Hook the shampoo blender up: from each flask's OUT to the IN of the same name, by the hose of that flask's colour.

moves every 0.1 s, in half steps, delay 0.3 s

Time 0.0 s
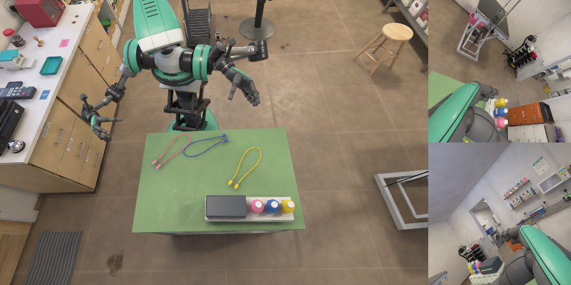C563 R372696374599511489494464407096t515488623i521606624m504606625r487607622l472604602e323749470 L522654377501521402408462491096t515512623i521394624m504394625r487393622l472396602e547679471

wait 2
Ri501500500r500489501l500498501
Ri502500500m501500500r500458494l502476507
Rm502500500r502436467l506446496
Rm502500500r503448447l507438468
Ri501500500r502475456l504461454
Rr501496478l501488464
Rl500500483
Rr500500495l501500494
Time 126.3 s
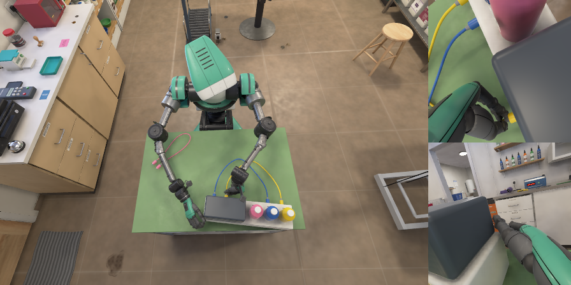C563 R477772282579557478492474404000t565595580i523579604m504584611r486579606l469568592e405750393 L506767311434574487425434497002t512468626i523453625m507450626r490459562l478460556e556736390

Rt510492503i499488496
hold
hold
Ri500489497
hold
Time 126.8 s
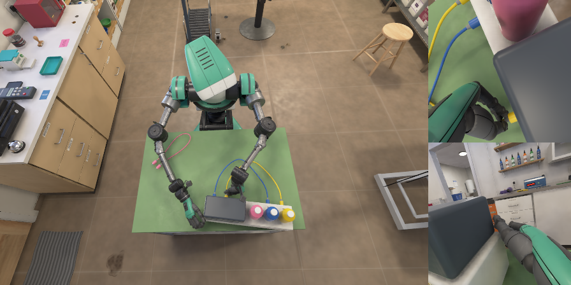C563 R477772282579557478492474404000t565595580i523578604m504584611r486579606l469568592e405750393 L506767311434574487425434497002t512468626i523453625m507450626r490459562l478460556e556736390

hold
Ri501490497
Rt510491502
Ri501491498
hold
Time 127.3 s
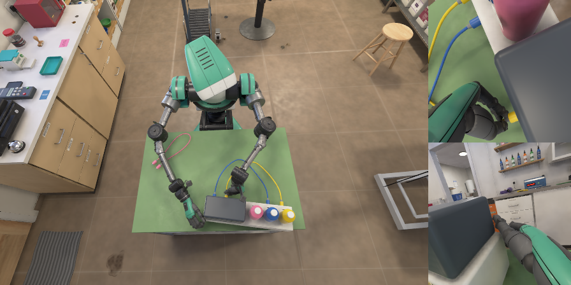C563 R477772282579557478492474404000t565596580i522579604m504584611r486579606l469568592e405749393 L506767311434574487425434497002t512468626i524453625m507450626r490459562l478460556e556736390

Rt510491503
Rt509492503i500492498
hold
hold
Rt512491503i500493499
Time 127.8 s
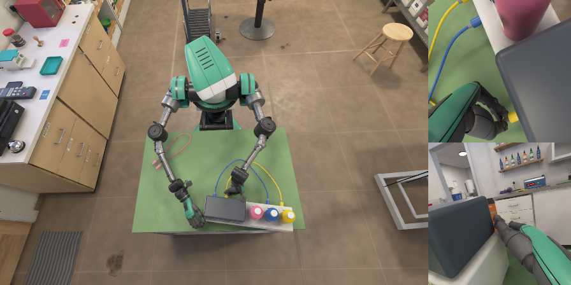C563 R476772282579557478492474404000t564595579i523579604m504584611r486579606l469568592e405749393 L506767311434574487425434497002t512468626i524452625m507450626r490459562l478460556e556736390

Rt512490504
hold
Rt509492504
Ri500494499
hold
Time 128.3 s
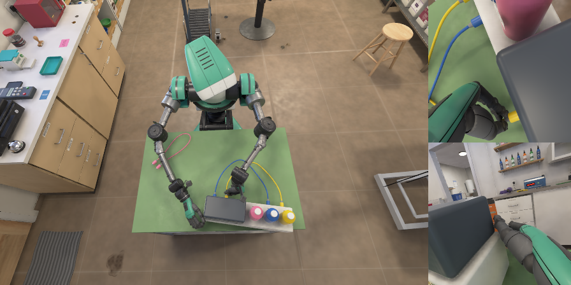C563 R476772282579557478492474404000t564595579i523579604m504584611r486579606l469568592e405749393 L506767311434574487425434497002t512468626i524452625m507450626r490459562l478460556e556736390

R521502509
R514502500i500495499 L488498504
R507502489 L489498508
R500502486 L489500510
R494500489t508493503i500499500 L491500511
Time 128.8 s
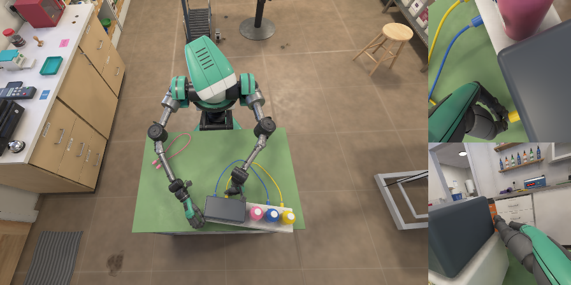C563 R476772282579557478492474404000t564596579i523579605m504584611r486579606l469568592e405749393 L506767311434574486425434497002t512467626i524452625m507449626r490459562l478460556e556736390

R489496493t507494502i500504501 L492498515
R486492498i500506501 L492498515
R488492500t497502499 Lt503485496
Rt492507498
Rt491508497 L493498511
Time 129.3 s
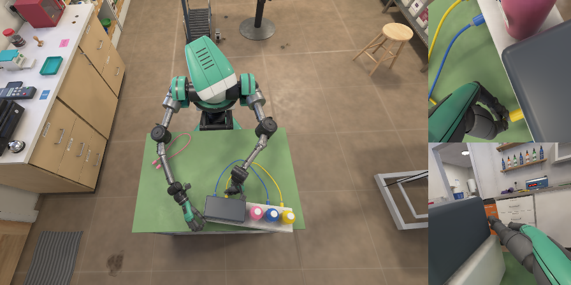C563 R475772279578558479494473404000t574588583i523576604m504584611r486579606l469568592e409752392 L505767312434574485426433497002t513467626i524452625m507449626r490459562l478460556e558737390

hold
hold
R499496504t498501499
R498496500 L493498509t502487497i498503499m499503498r500500501l500501501
R497498492 L495500505t502496498i500494501m499495499r500500502
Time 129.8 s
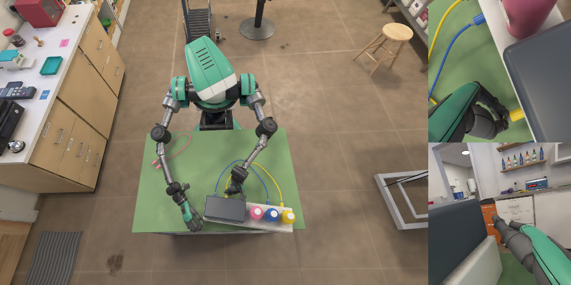C563 R474772279578559479495473404000t565595580i523580605m504584611r486579606l469568592e409751392 L505767312434574485426433497002t514467626i525451625m507449626r490459562l478460556e558737390

R488498487 L496500503t501505499i500485501m499486500r500501503l501501503
R472496486 L500500500t500508499i501483501m500484500r500501503
R455488492 L506496499t499509499i500483499m500486500r500500502l500500502
R440480504 L510488501i499491499m500494500r500500502l500500501e508488501
R438464522 L517474508t500502500i499497499
R445448544 L522458517
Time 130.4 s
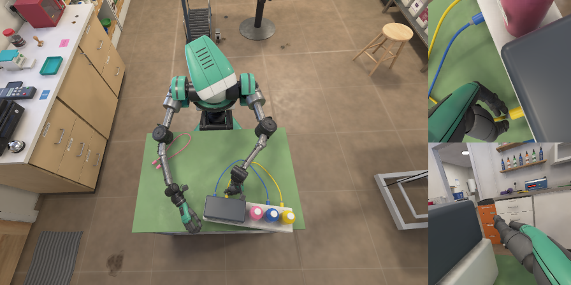C563 R472771277578559479495472404000t564595579i523580605m504584611r486579606l469568592e412752391 L505767312434574486426433497011t515468625i524443627m506440626r490460564l479461558e557737390

R460438560502504502500e401456544 L528446529498500498500
R471442568506512503500e404432551 L527444537496502497500
R481454571510520503500e418416553 L525452537489504493500
R487464568514524502500e438414551 L520468532485508490500
R489470566517528504500 L518482530480510487500
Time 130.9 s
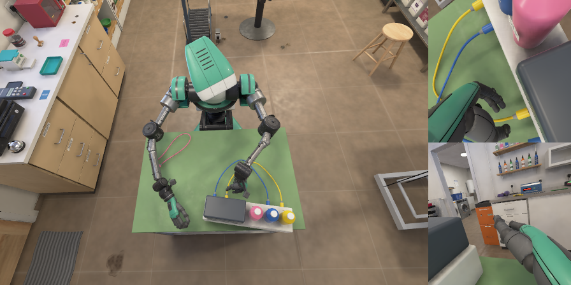C563 R457762283577559478493473404000t564595579i523580605m504584611r486579606l469568592e395748397 L510760315434574486425433498028t515475625i524432625m506431626r490460566l479461559e562734391

R489468566519530504500 L518488530476510485500
R489464568519532504500 L518484532472512484500
R489462570519534506500 L521484534471512482500
R489462570517534506500 L521484534471512482500
R489462570517534506500e489470522 L521486534473512481500
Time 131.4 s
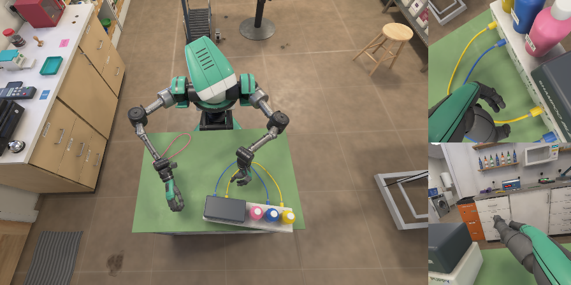C563 R453753300569565468473483405000t564595579i523580605m504584611r486579606l469568592e379729410 L515752323440577478420442512028t515475625i524432625m506431626r490460566l479461559e575732396

R489462572519534506500e495464521 L519486534474512483500
R491460572519534506500 L519486534474512483500
R491466570519534506500 L521490534474510483500
R491464570519532506500 L518488528480508487500
R491464568519528506500 L515490522489504491500
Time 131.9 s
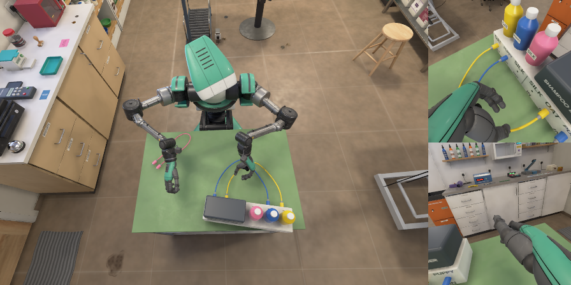C563 R449743318556572459445494416000t564595579i523580605m504584611r486579606l469568592e375722418 L521748331450579464414461534028t515475625i524432625m506431626r490460566l479461559e586732404

R492468560513518504500 L508492513496502497500
R494476547508510503500e498484512
R496488527e498486512
Re501494504 L500500500
hold
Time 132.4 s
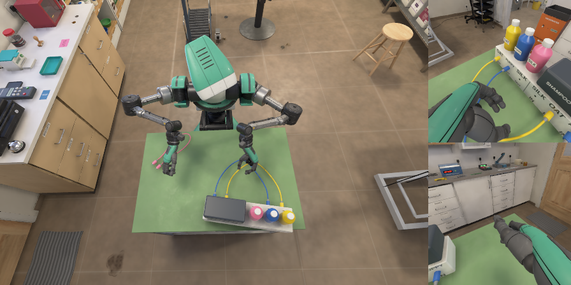C563 R445735335542580456426502433000t564595579i523580605m504584611r487579606l469568592e375715420 L525746337455577455413475543028t515475625i524432625m506431626r490460566l479461559e593732410

hold
hold
hold
R500498502
R500498502
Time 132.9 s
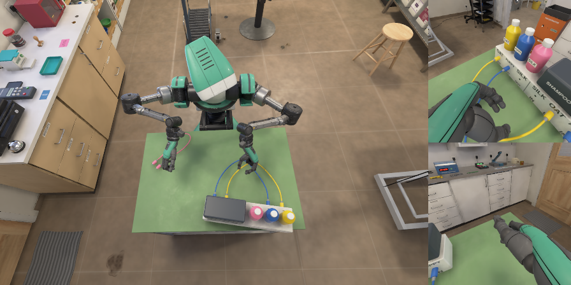C563 R445734338540581457425503434000t564595579i523580605m504584611r487579606l469568592e375714422 L525746337455577455413475543028t515475625i524432625m506431626r490460566l479461559e593733410

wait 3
B499505500
B498513499
B496523499
B495531499
B493539499
B492546498
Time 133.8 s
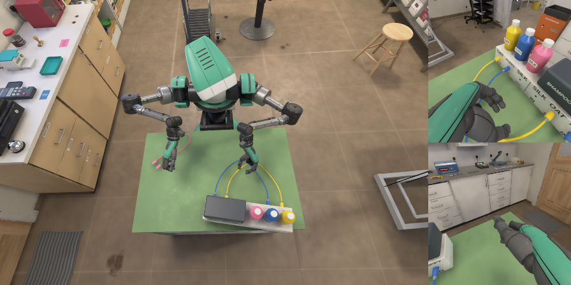C563 R446734338541581457425503434000t564595579i523580605m504584611r487579606l469568592e377714422 L526746337455578455413475543028t515475625i524432625m506431626r490460566l479461559e595733410

B491552497
B491557497
B490561497
B489564497
B489565497
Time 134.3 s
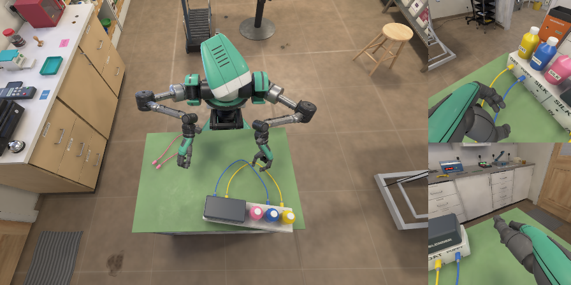C563 R466734342540581457424503435000t564595579i523580605m504584611r487579606l469568592e397714426 L547746340455577455414475544028t515475625i524432625m506431626r490460566l479461559e615733413

B489564498
B490562498
B490559497
B491556497
B492550498
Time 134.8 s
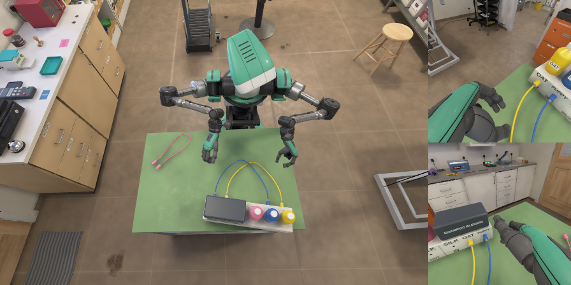C563 R498733348540581457424503435000t564595579i523580605m504584611r487579606l469568592e429714433 L578746345454577456414475545028t515475625i524432625m506431626r490460566l479461559e647733417

B493544498
B494536498
B495528499
B497519500
R496500501 B498510500
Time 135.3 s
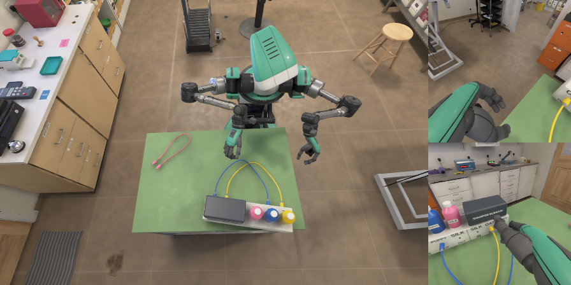C563 R524733352539581456423503436000t564595579i523580605m504584611r487579606l469568592e456714438 L604746349454577456415475546028t515475625i524432625m506431626r490460566l479461559e674733420

B499505496
B500507488
B500515476
B500524464
B499532453
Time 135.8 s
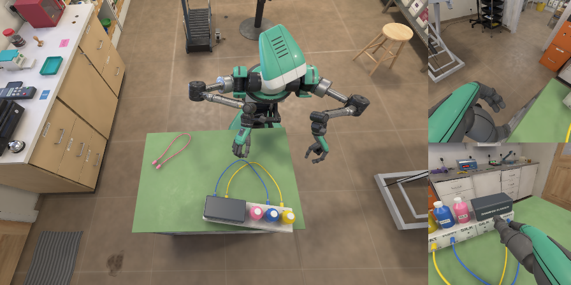C563 R533733354539581456423503436000t564595579i523580605m504584611r487579606l469568592e465714439 L613746350454577456415475546028t515475625i524432625m506431626r490460566l479461559e682733421

B500538443
B500543434
B501547426
B501551421
B502553419
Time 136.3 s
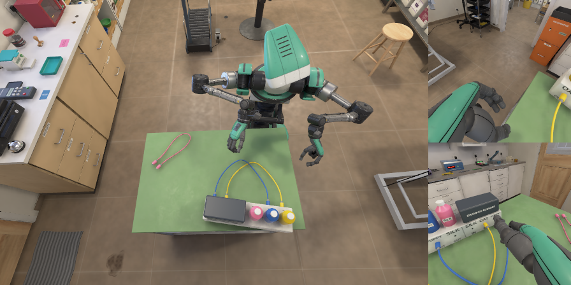C563 R525733361533581451415503447000t564595579i523580605m504584611r487579606l469568592e470714455 L604746346448577463422475557028t515475625i524432625m506431626r490460566l479461559e683733407

B502554418
B502553418
B501551420
B501548425
B500544432
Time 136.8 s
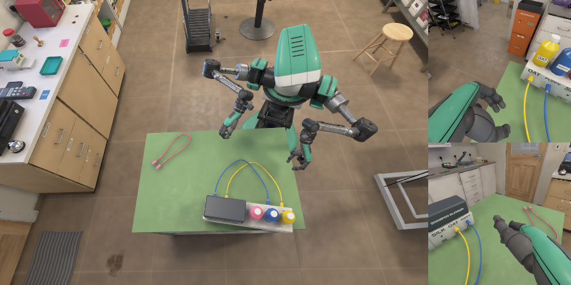C563 R514733378518581444404503473000t564595579i523580605m504584611r487579606l469568592e486714483 L586746342440577479440475576028t515475625i524432625m506431626r490460566l479461559e678733379

B500538440
B500532450
B500525461
B500518473
B500510485
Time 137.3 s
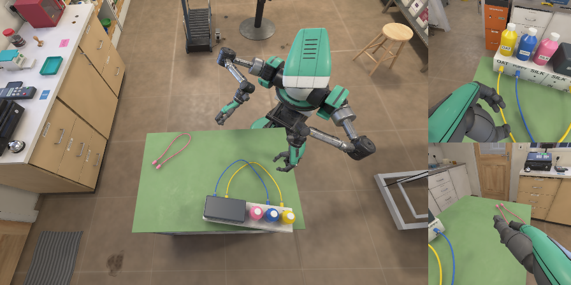C563 R508733396503581441400503498000t564595579i523580605m504584611r487579606l469568592e508714505 L568746343437577495462475589028t515475625i524432625m506431626r490460566l479461559e667733355

hold
hold
hold
hold
hold
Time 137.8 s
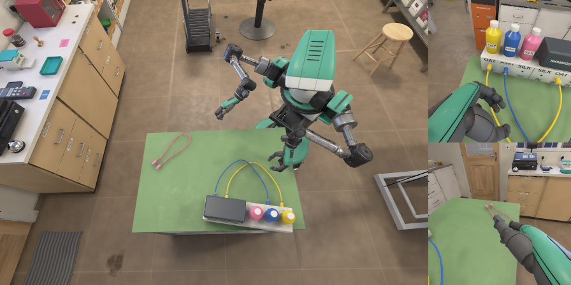C563 R506733402498581441400503507000t564595579i523580605m504584611r487579606l469568592e516714511 L562746344436577500470475592028t515475625i524432625m506431626r490460566l479461559e662733347

Lt501500500i500499500
Lt515494500i501490501m500495501r500500501
Lt539476492i502464497m500475504r500502514l501502505
Lt550456477i503444486m500443496r496476546l497493528
Lt537442461i502439473m498430482r492426548l487458544
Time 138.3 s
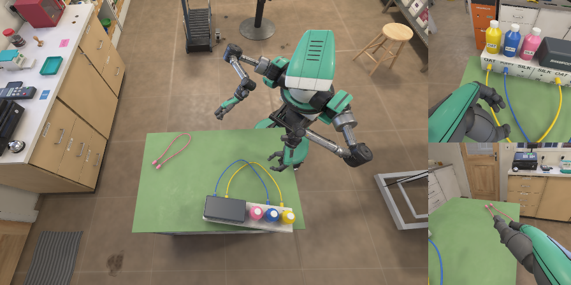C563 R506733402498581441400503507000t564595579i523580605m504584611r487579606l469568592e516714510 L562746344437577500470475592028t515475625i524432625m506431626r490460566l479461559e662733347

Lt504440455i501462478m498444475r492395514l477424526
Lt491461469m498472482l482427501
Lt492485487i500495494m499487488r500466483l493462490
Lt498498499i499505503m500498498l499488491
Lt502502502i498527512m500518511r501511508l501500500
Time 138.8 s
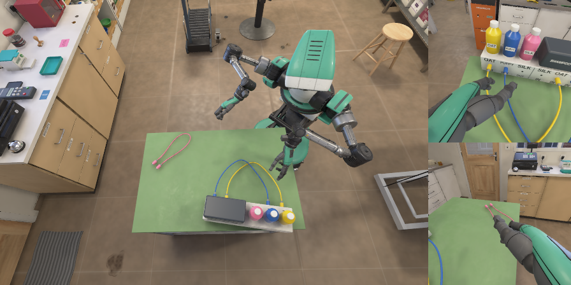C563 R506733402498581441400503507000t564595579i523580605m504584611r487579606l469568592e516714510 L562746344437577500470475592039t571416588i527364605m505359614r483395620l465426605e662733347

Lt502503503i497549510m500547516r502533512l504514505
Lt501503503i497548501m500559506r503551506l508534506
Lt503504502i498532492m500546495r503548496l508541498
Lr502528493l506529495
Lt501502501m500508496l502513495
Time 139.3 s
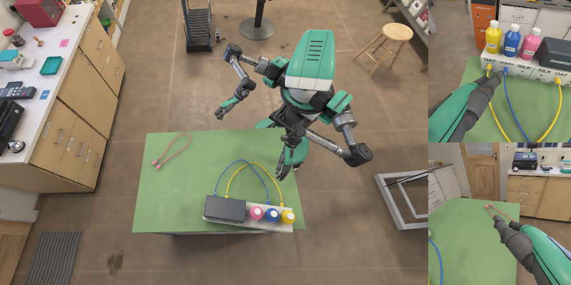C563 R506733402498581441400503507000t564595579i523580605m504584611r487579606l469568592e516714510 L562746344437577500470475592007t562400577i525387613m504369617r484372610l460388594e662733347

Lt500501501r500504498l501505497
L502496500
L503480494498502502500
L506460483497506506500
L512436472493510511500
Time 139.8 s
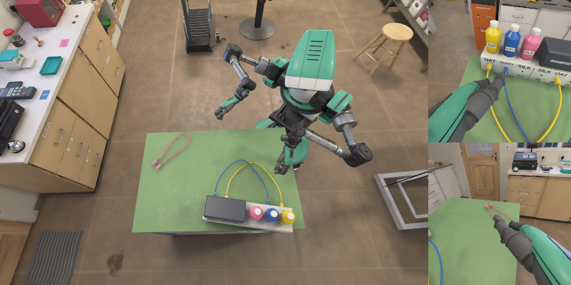C563 R506733402498581441400503507000t564595579i523580605m504584611r487579606l469568592e516714510 L562746344437577500470475592000t564404579i523419605m504415612r487420607l468429593e662733347

L519424459492512513500
L526440436492514515500
L533468417492514517500
L538490404492514517500e574518510
L541498400492514517500e573516514
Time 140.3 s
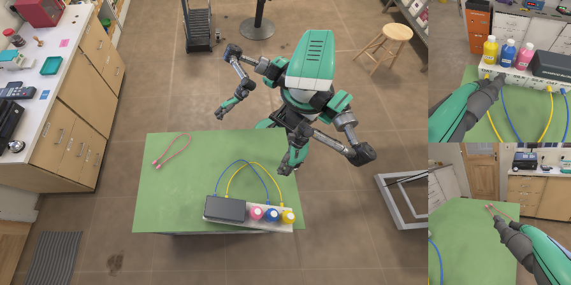C563 R506733402498581441400503507000t564595579i523580605m504584611r487579606l469568592e516714510 L564734339432573501477477595000t564404580i523419605m504416612r486422606l469431591e666731348

L541502398492514515500
L541500398490514515500
L541502398490514515500
L541502398492514517500
L541504398492514517500
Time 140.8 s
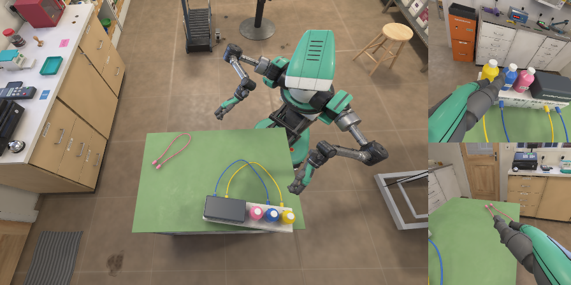C563 R506733402498581441400503507000t564595579i523580605m504584611r487579606l469568592e516713511 L573730315423563507493481598000t564405580i523419605m504416612r486422606l469431591e683735350

L541504398492512517500
L539508400490512515500
L534518409490512515500
L527546430492514515500e496516499
L520576453492514515500
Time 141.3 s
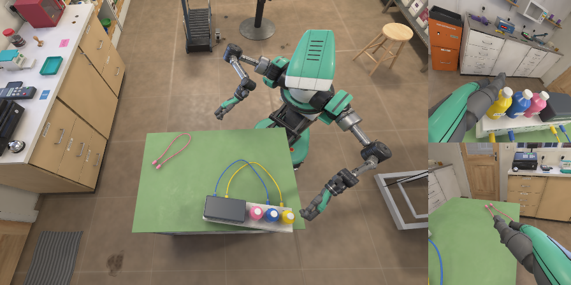C563 R506733402498581441400503507000t564595579i523580605m504584611r487579606l469568592e516714511 L582730289416553513508489599000t564405580i523419605m504416612r486422606l469431591e689739352

L514596468492510513500
L511598476493508511500
L510582483
L504560487498502502500
L490536489
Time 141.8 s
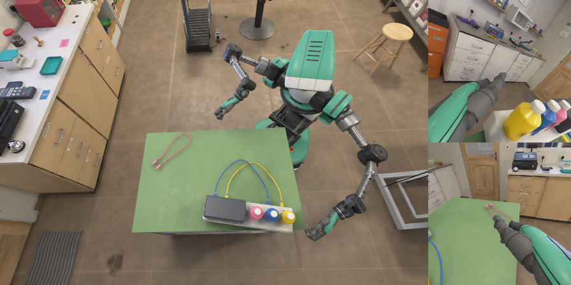C563 R506733402498581441400503507000t564595579i523580605m504584611r487579606l469568592e516714510 L588744273412543520521498598000t564405580i523419605m504416612r486422606l469431591e688745352

L476526487
L459526483
L451530480
L446524489
L449516499
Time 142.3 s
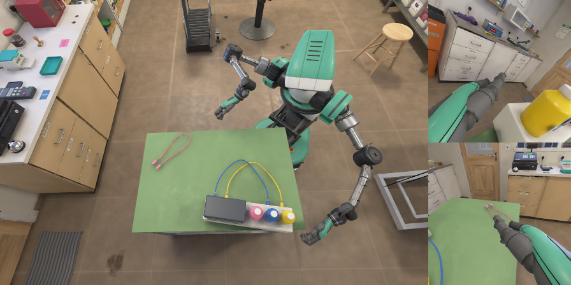C563 R506733402498581441400503507000t564595579i523580605m504584611r487579606l469568592e516714510 L587758269411541521523500597000t564405580i523419605m504416612r486422606l469431591e684751351

L457508510
L465506513
L478502515
L489500512
L499500506
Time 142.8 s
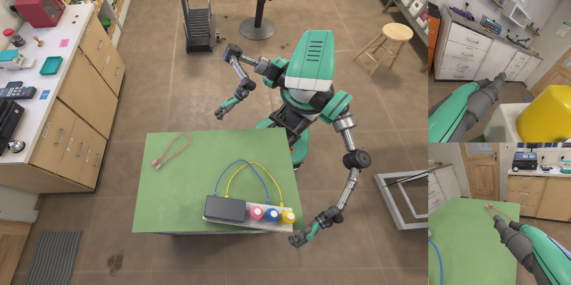C563 R506733402498581441400503507000t564595579i523580605m504584611r487579606l469568592e516714510 L575764267411541521523500597000t564405580i523419605m504416612r486422606l469431591e673754349

hold
L500500502
hold
hold
L501498508
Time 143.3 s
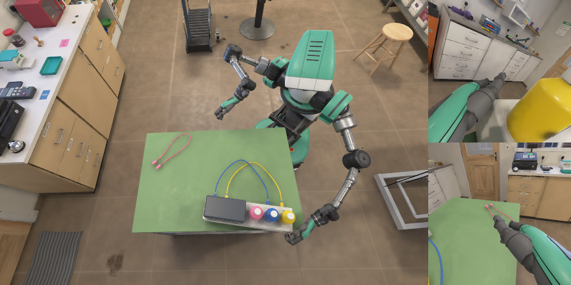C563 R506733402498581441400503507000t564595579i523580605m504584611r487579606l469568592e516714510 L572764269411541521523500597000t564405580i523419605m504416612r486422606l469431591e673754349

L502498514e516490502
L505498520500498500500
L507496521500496500500
L505500526500494500500
L504498530500494500500i500503500r501504499
L505498536502494500500i500505499m501502499r501507498
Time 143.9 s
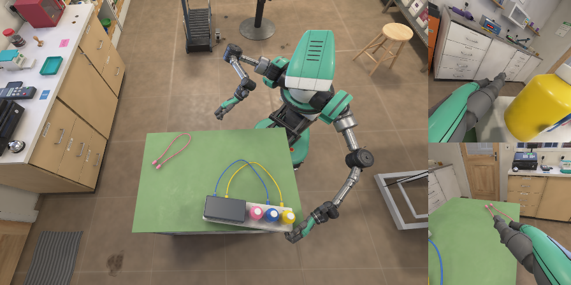C563 R506733402498581441400503507000t564595579i523580605m504584611r487579606l469568592e516714510 L572764272411541520522500598000t564405580i523418605m504416612r486419606l469431591e676752349

L506498544502492500500i500508499r501510498
L506498546502492500500i500510498r500512497
L506498548502492500500i500511498m500506498r500513497
L504498544502492500500i499512497r500515496
L503498540500494500500i499513497m500507498r500516496
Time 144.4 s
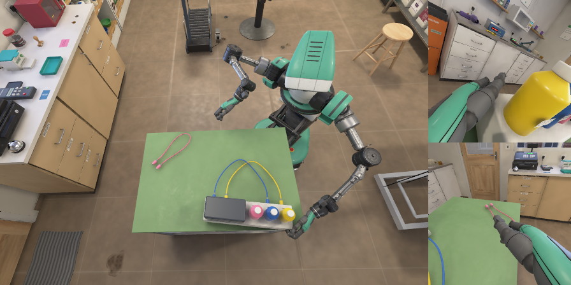C563 R506734401498581442400503507000t564595579i523580605m504584611r487579606l469568592e516714510 L574764276410540514516500599000t564405580i524413606m505412612r487414607l469431591e684750351

L503496534500496500500i499513497m500507498r500516496
L502496530502496500500i499513497r501516496
Li499513497r501515495
L500496516r501514495
L501496504m499502500
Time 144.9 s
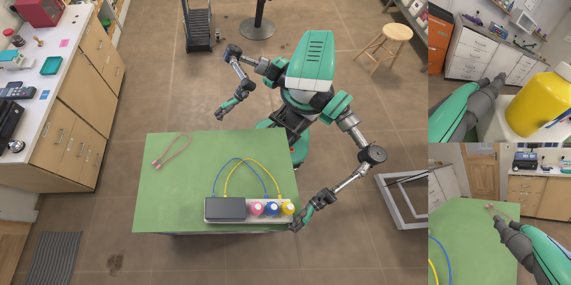C563 R506734401498581442400503507000t564595579i523580605m504584611r487579606l469568592e516714510 L575764282409540510511501599000t564405580i523417605m505416610r486419606l469431591e690747353

L499496492m499499501
L500496486m500497501
L502496486i500503499m500496501r500505498
L503496490i500497501r500501500
L501498494i501492502r500493503
